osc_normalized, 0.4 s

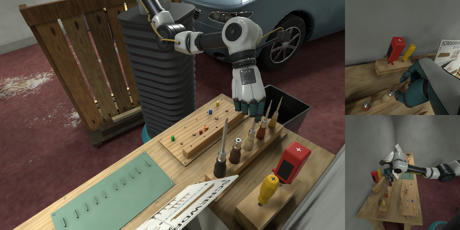R 613 -466 197, 19 9 -98, 42 -91 0, 10, tips 15 29 124, 15 65 126, 7 43 70, -10 40 62, -21 39 58. Base. Camera 654 -923 598, -43 60 -68, 85 51 -9

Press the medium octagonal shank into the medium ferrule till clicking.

[0.058, 0.099, 0.084, 0.000, 0.000, 0.000, 0.79, 0.000, 0.000, 0.000, 0.000, 0.000, 0.000, 0.001, 0.002, 0.014, 0.000, 0.000, 0.012, -0.002, 0.000, 0.010, 0.000, 0.000, 0.000]
